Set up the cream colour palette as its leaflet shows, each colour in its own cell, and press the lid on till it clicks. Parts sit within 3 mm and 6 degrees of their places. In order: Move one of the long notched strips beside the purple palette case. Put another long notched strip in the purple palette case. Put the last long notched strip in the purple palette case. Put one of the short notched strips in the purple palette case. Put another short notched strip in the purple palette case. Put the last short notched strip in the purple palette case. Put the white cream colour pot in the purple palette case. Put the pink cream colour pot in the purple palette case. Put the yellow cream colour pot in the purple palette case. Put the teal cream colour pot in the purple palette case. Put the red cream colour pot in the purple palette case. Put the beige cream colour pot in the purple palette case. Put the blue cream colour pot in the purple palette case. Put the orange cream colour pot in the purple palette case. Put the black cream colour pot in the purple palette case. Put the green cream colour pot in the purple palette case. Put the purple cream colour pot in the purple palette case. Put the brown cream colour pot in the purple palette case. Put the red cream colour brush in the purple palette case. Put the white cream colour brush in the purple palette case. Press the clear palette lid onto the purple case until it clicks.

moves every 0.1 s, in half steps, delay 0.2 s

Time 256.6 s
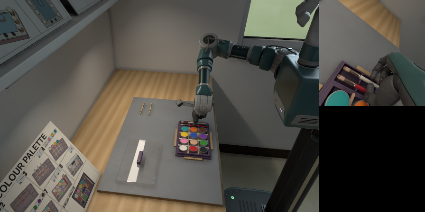C535 R549692486498600502515498599006t518530606i519559608m507544566r490541559l479541553e565607528

Rm500500505r500500502l500500502
R501498498r500500502l500500502
hold
Rr500500502l500500502
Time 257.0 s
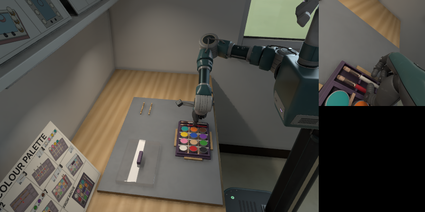C535 R549692486498600502515498599006t518532606i518562608m507543573r490541562l478540557e565607528

R503498499m500500501r500500502
R503496499
Rr500500502l500500501
R502492496
R502486496l501499501
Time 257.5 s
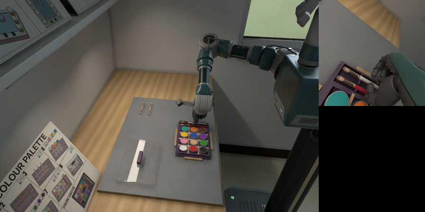C535 R549692486498600502515498599006t518532606i518562608m507543574r490541564l478540558e565607528

R501474498
R501460498
R501456498
R503466499e504468502
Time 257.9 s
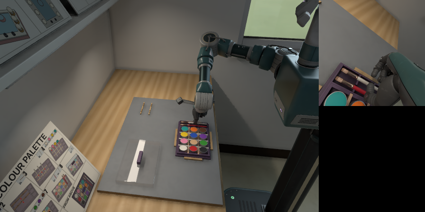C535 R549687486498600502515499599006t518532606i518562608m507543574r490541565l479539559e566604529

R503480499e501470498
hold
hold
hold
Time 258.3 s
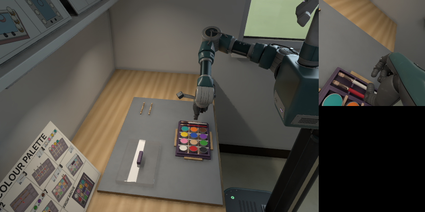C535 R549682486498600502515499599006t518532606i518562608m507543574r490541565l479539559e566599529

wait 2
Rt500497504i499505506m499500504
Rt500485514i498518515m499505523
Rt501469518i500532517m498528544
Rt500465513i506536509m499552544
